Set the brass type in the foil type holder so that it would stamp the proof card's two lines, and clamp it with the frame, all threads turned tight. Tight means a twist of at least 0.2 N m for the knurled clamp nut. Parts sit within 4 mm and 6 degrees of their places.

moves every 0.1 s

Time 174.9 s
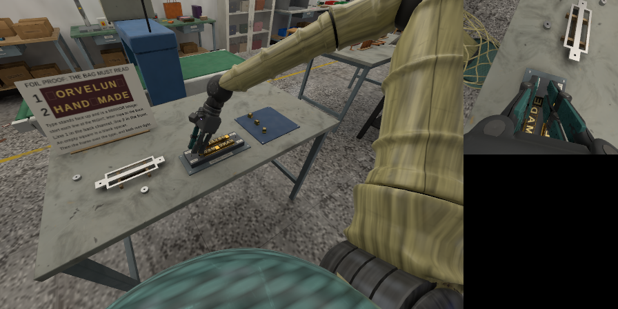C546 R467615370459587473447501585019e592506356

R500505500
R500505500
R499505500
R500505500
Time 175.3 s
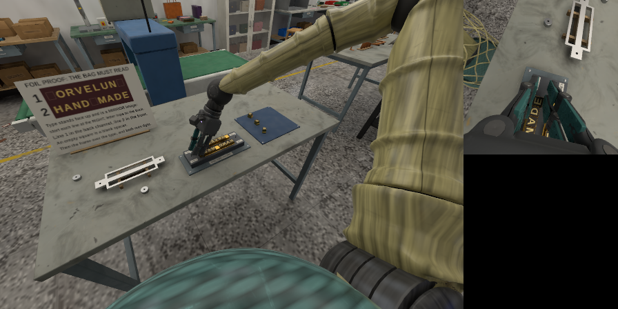C546 R467618370459587473447501585019e591507357

R500505500
R500505499
R500505499
R500505500
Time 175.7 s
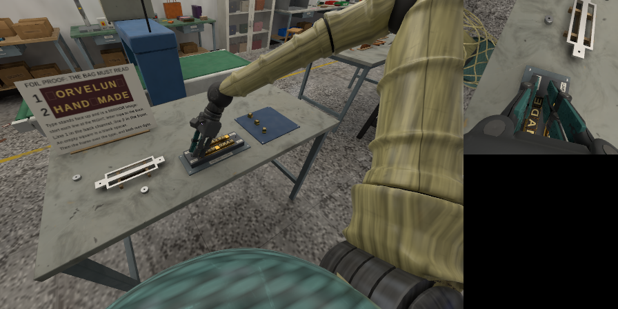C546 R467620370459587473447501585019e591508358

R500504500
R500503500
hold
hold
R499501500500500499510
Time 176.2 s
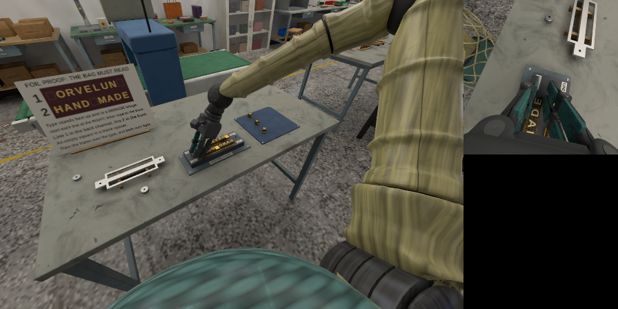C546 R467621370459587473447501585019e590508358

R499501500500500499506
hold
hold
hold
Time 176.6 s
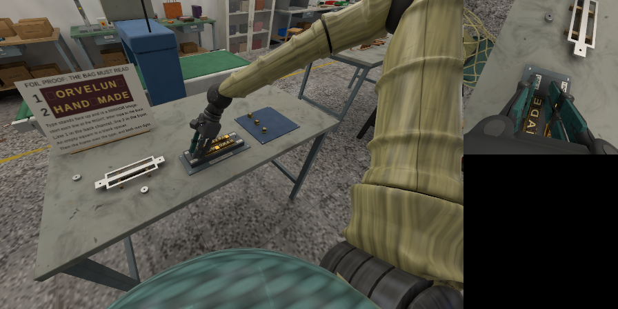C546 R467621370459587473447501585025e589508358

hold
R500496499
R499491499
R495487498501500500500
R487486497502499498540e488489497
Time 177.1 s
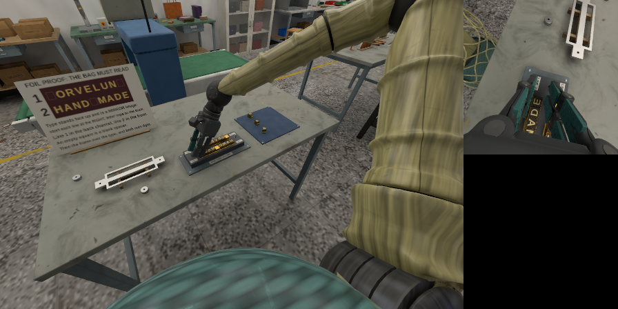C546 R466618370459587473447501585025e589506357

R470487493504499494540e463481498
R453490488506500491540e436472497
R437495483508500488540e419478501
R426499481509499486525e413496509
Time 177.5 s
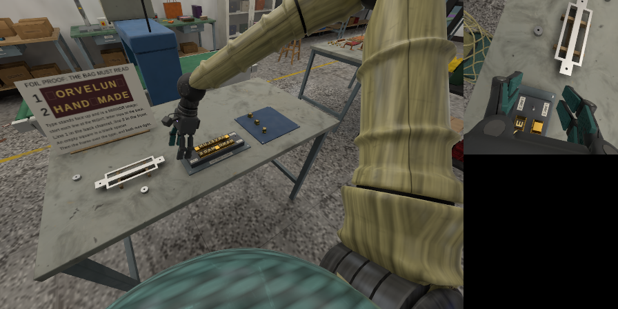C546 R448614366471594481446501584084e566497357

R422505481510499485500e412516515
R422509481510500485500e413529516
R429512482509500487500e414525504
R440515484508500489500e418513490
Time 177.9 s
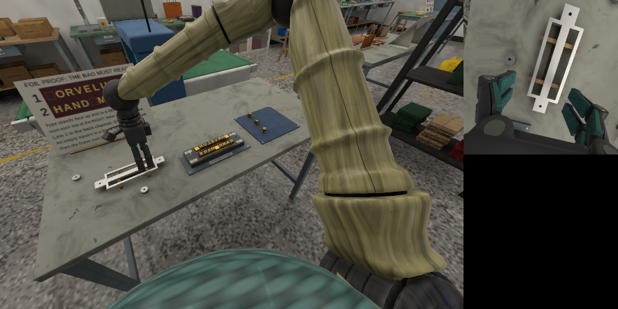C546 R416617357493600493445502584093e528505361

R460515489506500493500e441506487
R481514495504500497500e469504493
R495509500e489503498
hold
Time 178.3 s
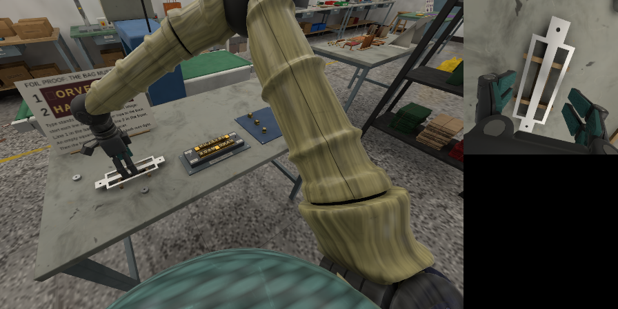C546 R404623354501600500445501584093e510508358

hold
hold
hold
hold
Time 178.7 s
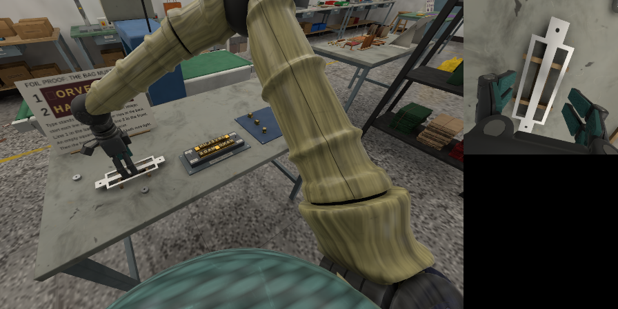C546 R404623354500600500445500584093e510508358

hold
R501500500
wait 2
R500500500
hold
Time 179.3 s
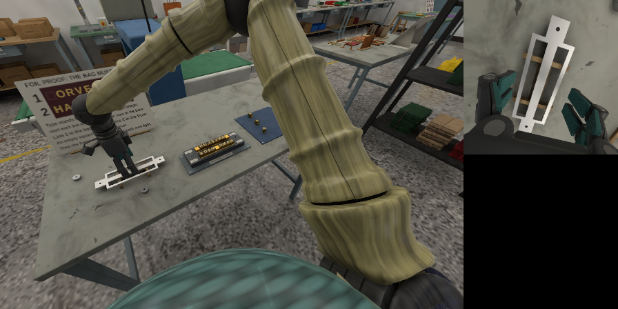C546 R405623355500600500445500584093e511508358

R500501500
R501505498500500499500
R501509497
R500513498
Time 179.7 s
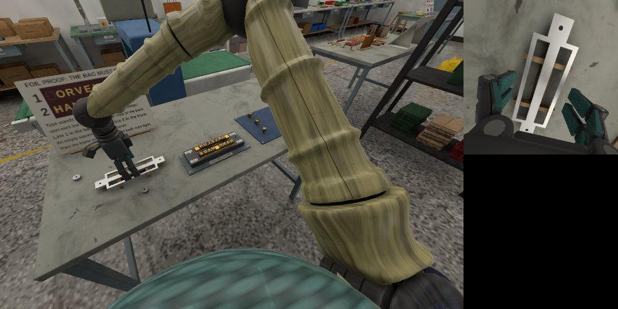C546 R405626354501600500445501584093e510509358

R500513499
R500510500
R500506500
hold
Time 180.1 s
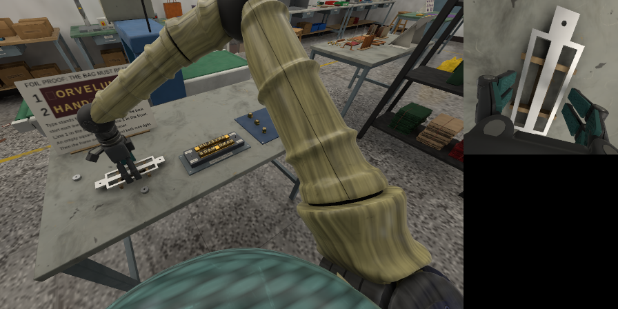C546 R405630354501600500445501584093e508510358

hold
R500500500500500500460
R500500500499500500460
R500500500499500500460
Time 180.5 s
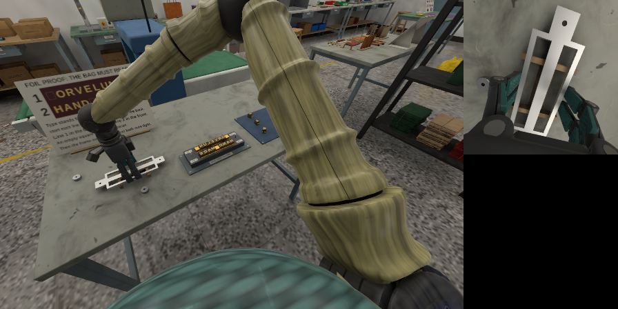C546 R405629354501600499445502584078e508511359

R500500500500500500460
R500500499501500500490
R500500499500500500490
R500500500500500500490
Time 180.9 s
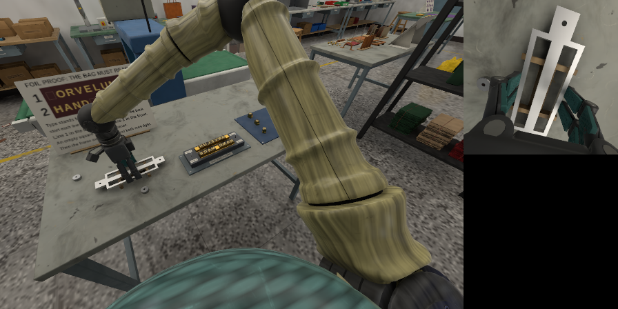C546 R405630354501600499445501584077e508510358

hold
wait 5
R499500499
hold
hold
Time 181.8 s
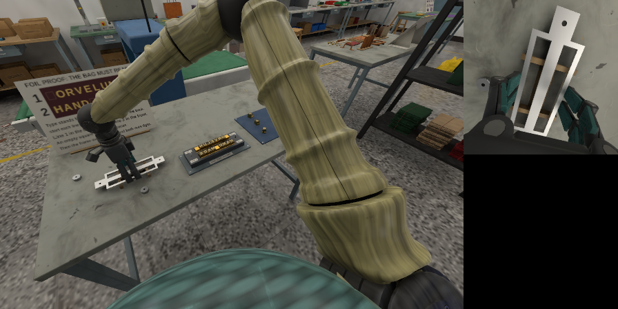C546 R405630354501600499445501584077e508510358

hold
R500491500
R500482500e507494499
R503475501
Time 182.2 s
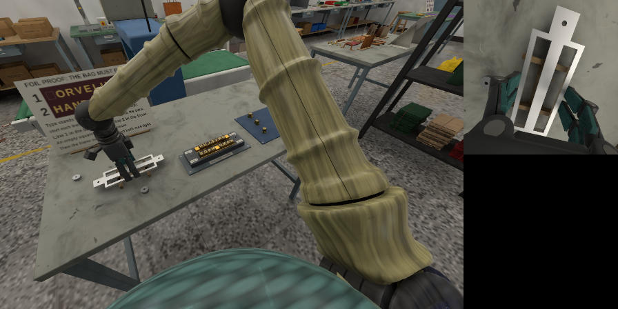C546 R405626354501600499445501584077e509509358

R508473503
R516473507
R525477510
R535486514e537492505
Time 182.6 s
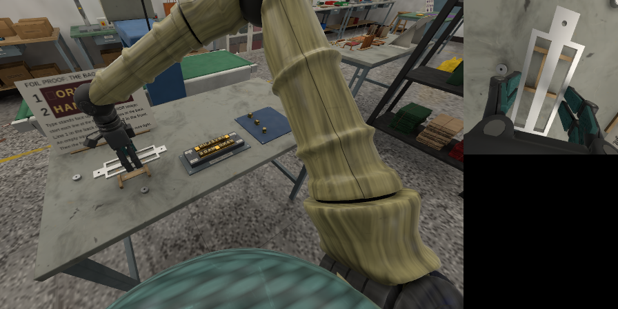C546 R412615357501600500445501584077e519503357

R541495516e540497508
R545499518e543497507
R548499520e546497505
R551499521e548498504
